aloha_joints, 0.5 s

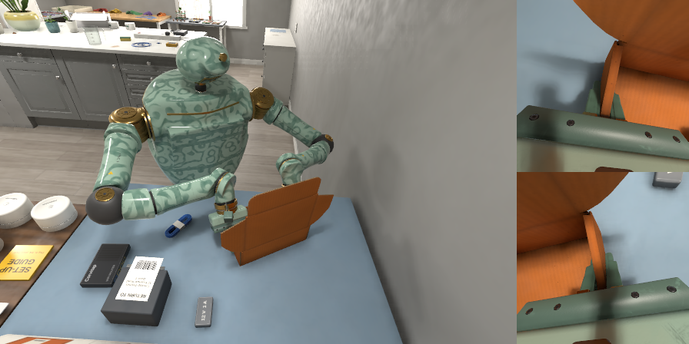R joints 96 23 -96 116 84 -109 134, 513 -59 27, 50 -3 -87, -6 -100 0, 11. L joints 68 44 -64 123 78 -111 100, 529 175 24, 48 -2 -88, -6 -100 -1, 9. Torso joints 208. Base. Camera 922 -243 690, -66 41 -63, 49 87 5
[1.187, 0.762, -1.116, 2.146, 1.353, -1.943, 1.749, 0.08, 1.669, 0.408, -1.679, 2.029, 1.465, -1.898, 2.334, 0.10, 0.208, 0.000, 0.000, 0.000]

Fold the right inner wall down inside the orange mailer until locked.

[1.166, 0.761, -1.117, 2.140, 1.308, -1.910, 1.725, 0.06, 1.641, 0.405, -1.692, 2.010, 1.421, -1.880, 2.320, 0.08, 0.206, 0.000, 0.000, 0.000]
